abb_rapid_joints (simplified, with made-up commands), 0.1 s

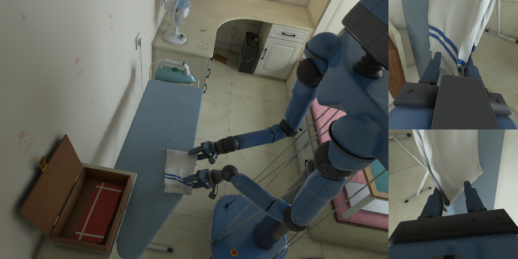R joints -27 -16 104 -27 -46 127, 471 -101 900, 75 1 -67, 67 0 75, 43. L joints -34 -13 102 -32 -51 -44, 471 68 901, 74 1 -67, -67 -1 -74, 49. Torso joints 791. Base. Camera 512 717 2036, -1 -66 -75, -98 -13 14
T_ROB_R: MoveAbsJ [-26.7,-16.0,104.3,-26.9,-46.5,127.5], v10, fine, tool0;
T_ROB_R: g_MoveTo 43.4;
T_ROB_L: MoveAbsJ [-33.6,-13.3,102.3,-32.3,-51.2,-43.8], v10, fine, tool0;
T_ROB_L: g_MoveTo 48.5;
Set_torso [790.7];
Set_base [0.0,0.0,0.0];

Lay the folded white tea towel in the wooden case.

T_ROB_R: MoveAbsJ [-27.3,-16.7,103.7,-27.9,-45.6,129.0], v60, fine, tool0;
T_ROB_R: g_MoveTo 35.4;
T_ROB_L: MoveAbsJ [-34.3,-13.9,101.7,-33.2,-50.5,-42.2], v60, fine, tool0;
T_ROB_L: g_MoveTo 40.5;
Set_base [-0.1,-0.1,0.0];
